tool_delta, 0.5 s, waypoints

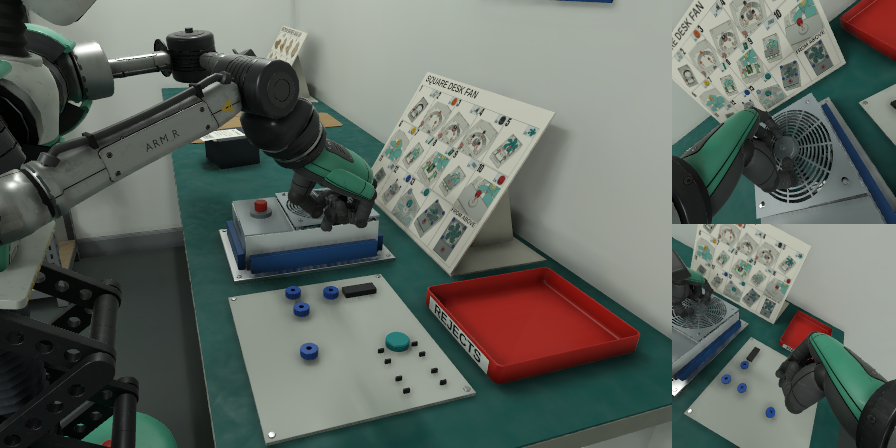R -6 266 581, -13 96 27, 91 1 41, 0, tips 21 44 80, 17 47 124, 6 43 75, -10 40 66, -22 39 60. L -15 359 872, -4 100 -3, -90 -4 -43, 18, tips 17 -23 107, 17 -68 107, 6 -45 62, -10 -43 55, -22 -42 51. Base. Camera 433, 1 42 91, 100 -2 0

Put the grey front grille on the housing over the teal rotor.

Rt500500501i500501501m500500500r500500500l500500500 L500498508500500500485t500495498i501507498m500500501r500501500l501501501 B500500500
